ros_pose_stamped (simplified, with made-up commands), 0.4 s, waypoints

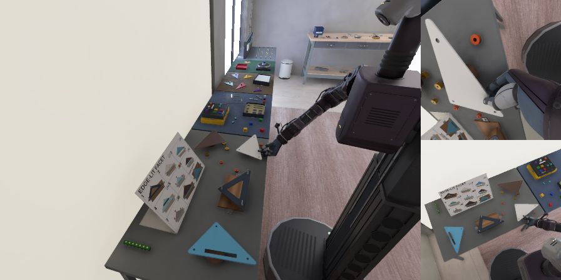R 406 -134 787, 76 64 -12, -9 -8 -99, 0, tips 13 34 104, 19 46 105, 6 46 105, -8 33 49, -18 33 44. Base. Camera 248 752 1501, 37 -72 -59, -90 -43 -3
pose: {position: {x: 0.4057, y: -0.1343, z: 0.7872}, orientation: {x: -0.678, y: 0.316, z: -0.282, w: 0.600}}
gripper: {position: 0.0000}
thumb: {thumb_x: 0.0125, thumb_y: 0.0341, thumb_z: 0.1043}
index: {index_x: 0.0195, index_y: 0.0460, index_z: 0.1054}
middle: {middle_x: 0.0058, middle_y: 0.0459, middle_z: 0.1054}
ring: {ring_x: -0.0077, ring_y: 0.0331, ring_z: 0.0486}
little: {little_x: -0.0180, little_y: 0.0330, little_z: 0.0444}
base: {forward: 0.0000, left: 0.0000, turn_left: 0.000}

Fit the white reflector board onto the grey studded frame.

pose: {position: {x: 0.4094, y: -0.1434, z: 0.7872}, orientation: {x: -0.678, y: 0.316, z: -0.282, w: 0.600}}
gripper: {position: 0.0170}
thumb: {thumb_x: 0.0125, thumb_y: 0.0254, thumb_z: 0.1037}
index: {index_x: 0.0194, index_y: 0.0541, index_z: 0.1049}
middle: {middle_x: 0.0052, middle_y: 0.0540, middle_z: 0.1048}
ring: {ring_x: -0.0084, ring_y: 0.0329, ring_z: 0.0520}
little: {little_x: -0.0181, little_y: 0.0326, little_z: 0.0475}
